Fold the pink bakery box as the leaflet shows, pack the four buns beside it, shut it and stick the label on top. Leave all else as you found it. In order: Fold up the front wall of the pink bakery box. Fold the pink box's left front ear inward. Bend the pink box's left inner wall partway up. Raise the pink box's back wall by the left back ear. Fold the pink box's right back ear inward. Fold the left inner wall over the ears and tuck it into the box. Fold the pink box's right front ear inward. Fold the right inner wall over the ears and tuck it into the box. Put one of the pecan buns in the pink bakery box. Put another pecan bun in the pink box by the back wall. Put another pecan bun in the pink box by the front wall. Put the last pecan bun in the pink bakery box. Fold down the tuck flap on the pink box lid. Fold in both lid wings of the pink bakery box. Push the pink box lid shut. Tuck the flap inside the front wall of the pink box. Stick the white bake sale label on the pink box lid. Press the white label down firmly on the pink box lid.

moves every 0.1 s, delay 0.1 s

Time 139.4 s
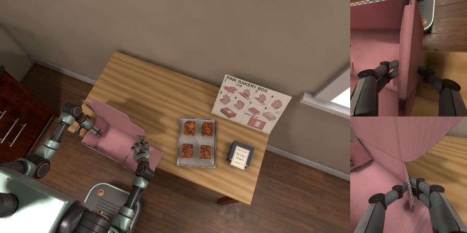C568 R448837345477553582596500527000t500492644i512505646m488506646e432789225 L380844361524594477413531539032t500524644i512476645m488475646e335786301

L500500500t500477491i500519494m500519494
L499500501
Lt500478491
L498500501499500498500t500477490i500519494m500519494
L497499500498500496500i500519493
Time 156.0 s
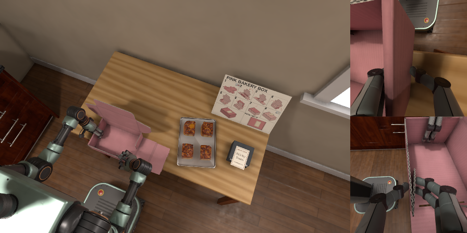C568 R424837320440574530539494592010t500493644i512521645m488518646e430789229 L384846359523595480410529534003t500509642i512489645m488489645e339786297

R502499503t500481500i500514501m500512500
R503499503t500472500i500522501m500516500
R503500502t500474501i500523501m500512501
R502500501t500488501i500519500m500505501
R501499502t500499501i500505501
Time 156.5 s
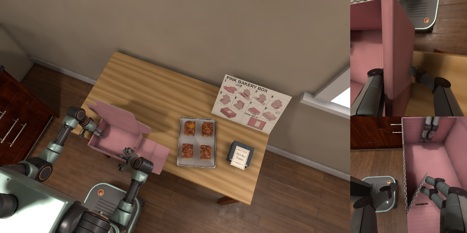C568 R426837322440574530539494592057t500465645i512545646m488533646e431789230 L384846359523595480410529534003t500509642i512489645m488489645e339786297

R501499503i500496500
R502499503i500491500
R502499502i500491500
R503500501
R511500497
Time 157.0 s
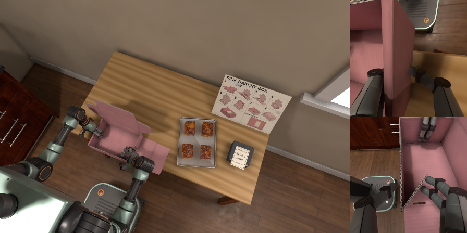C568 R427836323440574530539494592054t500466646i512542646m488533647e433789231 L384846359523595480410529534003t500509642i512489645m488489645e339786297

R520499491
R525499487
R525499485
R524497486
R523493489501499499500i500498500
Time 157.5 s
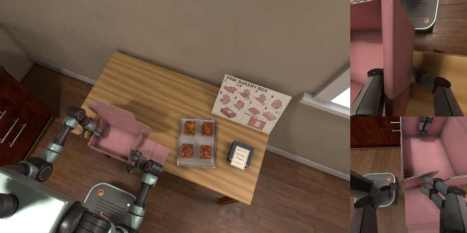C568 R439836317440574530539495592053t500466646i512539646m488533647e444788226 L384846359523595480410529534003t500509642i512489645m488489645e339786297

R522494489508492496500i500496500
R520499489517484493500i500494500
R519501488522480491500
R519501489523480490500
R519501489522480489500
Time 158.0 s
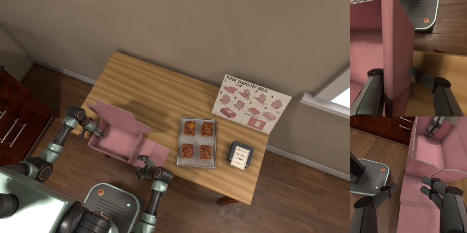C568 R450835312440572535516468593050t500466646i512534647m488533647e458783218 L384846359523595480410529534003t500509642i512489645m488489645e339786297

R519501489523479489500
R518501489523480489500
R519501489523480488500
R519501488522481487500
R519501489522481486500
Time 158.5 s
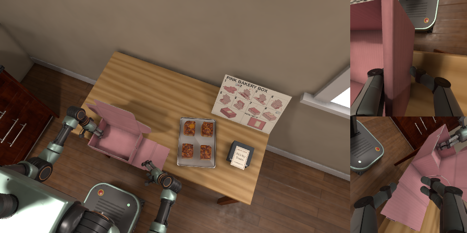C568 R461836306441568542473434570050t500466646i512533647m488533647e468776210 L384846359523595480410529534003t500509642i512489645m488489645e339786297

R520503488523481486500
R522505487523481486500
R528512484520483486500 L498508498
R533520482517486488500 L498510498
R536530482511491493500 L497512498i500519492
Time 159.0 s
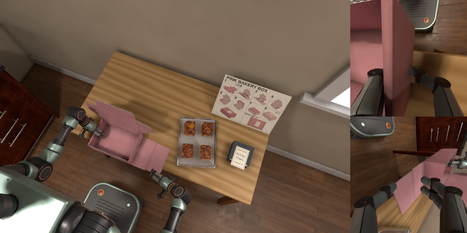C568 R475840298442565549439425526050t500466646i512533647m488533647e476769205 L384846359523595480410529534003t500509642i512489645m488489645e339786298

R536538483 L497513498
R522544496 L498515498
R506546510499500499500 L498516497
R496532513 L498515497499500501500
hold
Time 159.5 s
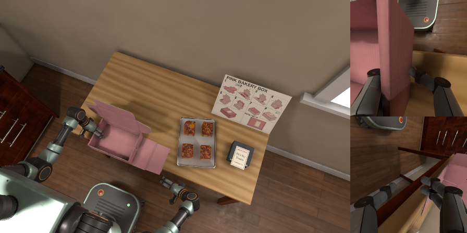C568 R486861296442563551435426517050t500466646i512533647m488533647e474776221 L384847359523595481410529534003t500507640i512488645m488488645e339786298

hold
hold
R502505509500499500500
R502509516500497500500
R493507516
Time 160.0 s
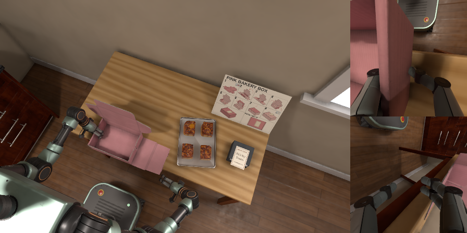C568 R486863298441564550434426517050t500466646i512533647m488533647e473778226 L384847359523595481410529534002t500507640i512487645m488488645e339786298

R485501511
R485486507499499501500
R489471505499498503500
R489464505499498504500m500501500
R486464506498498504500
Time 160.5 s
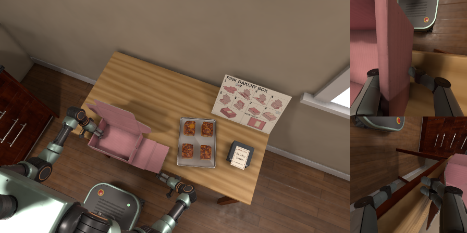C568 R480857302438563548436425515050t500466646i512533647m488532647e472778226 L384847359523595481410529534002t500507640i512487645m488488645e339786298

R484463508498498503500
R483465509498498502500m500502499
R481468512497498501500
R479470514495499500500
R478469516495499499500m500502500
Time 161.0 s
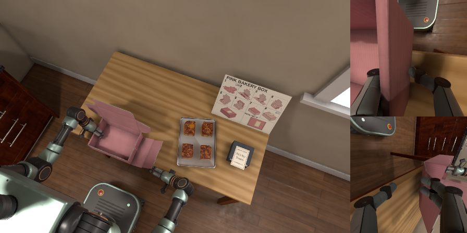C568 R471838307435563542438424517050t500466646i512533647m488533646e473775217 L384847359523595481410529534002t500507640i512487645m488488645e339786298

R478470517495498498500
R479473521495498498500
R479477525494498499500
R479480527494498499500
R478481530495498498500m500501501
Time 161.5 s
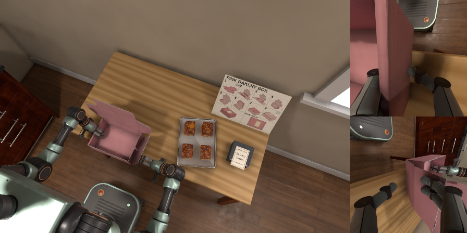C568 R460824316436569534435428523050t500466646i512533646m488534646e470778221 L384847359523595481410529534002t500507640i512487645m488488645e339786298

R478485530494498499500
R478490529494498500500m500500501
R477498528495498497500
R476506525496499494500
R477514521495500491500
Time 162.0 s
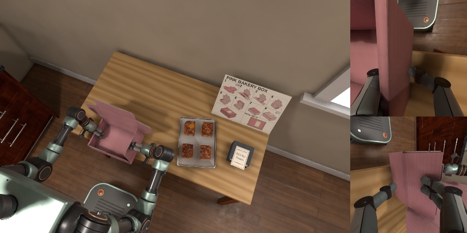C568 R448819331438574525431433527050t500466646i512533646m488533647e458785241 L384847359523595481410529534002t500507640i512487645m488488645e339786298

R480520517495500488500m500501500
R488521510495500489500
R496520504495500490500
R501519501493500491500
R501518501491500492500
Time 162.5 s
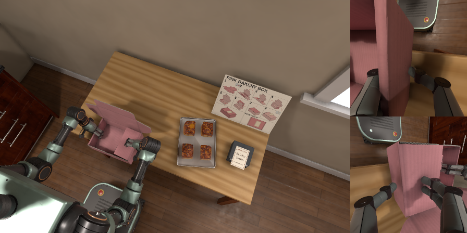C568 R441829336452586518420449532052t500466646i512534647m488535647e441788252 L384847359523595481410529534002t500507640i512487645m488488645e339786298

R498518502491500493500
R495517503493499494500m500497499
R495517503494499495500m500497499
R496518502495500495500m500497500
R498519502496500496500
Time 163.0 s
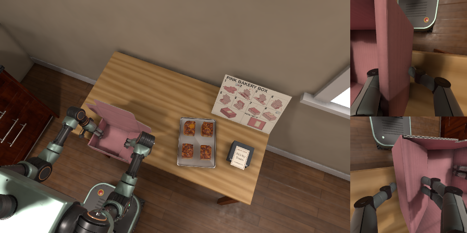C568 R440837337461592506415462537051t500466646i512534646m488534646e434786259 L384847359523595481410529534002t500506640i512487645m488487645e339786298

R499518502498500497500
R501512501499500498500i500499500m500497500
Rm500496500
R501501501500500499500
hold
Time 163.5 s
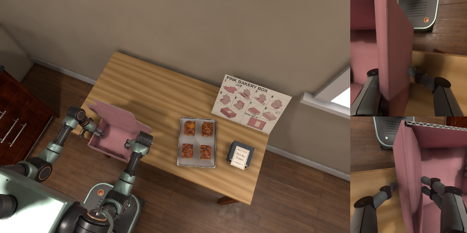C568 R439843337465594503414466538051t500466646i512533646m488534646e432786261 L384847359523595481410529534002t500506640i512487645m488488645e339786298

hold
R501501501t500504500i500496500m500499500
R502502501t500505500i500495500
R503502501499500499500t500505500i500500501m500500501
R503502501t500505500i500501500m500500501
R503502501499500499500t500505500m500499500
